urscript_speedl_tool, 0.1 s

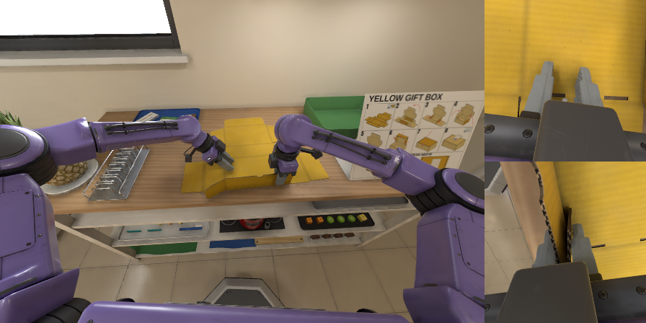R 129 460 337, 0 100 0, -12 0 99, 18. L -49 480 420, 58 81 2, 2 1 -100, 28. Base. Head 2 48. Camera 501, 0 74 67, 100 0 0

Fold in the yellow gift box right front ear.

speedl(in_tool([0.000, 0.000, 0.000, 0.00, 0.00, 0.00]), a=5) # right
rq_move(206) # right
speedl(in_tool([0.000, 0.000, 0.000, 0.00, 0.00, 0.00]), a=5) # left
rq_move(174) # left
set_base([0.000, 0.000, 0.00])
set_head([0.00, 0.00])
